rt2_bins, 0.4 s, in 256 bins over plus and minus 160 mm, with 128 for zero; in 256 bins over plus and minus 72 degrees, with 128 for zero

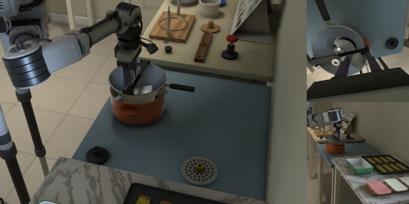R 550 -78 190, 0 0 -100, -36 -93 0, 50. Base. Camera 529 -1112 905, 7 78 -62, 100 -9 0

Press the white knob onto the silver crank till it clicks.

0 128 127 177 128 128 128 46 128 128 128
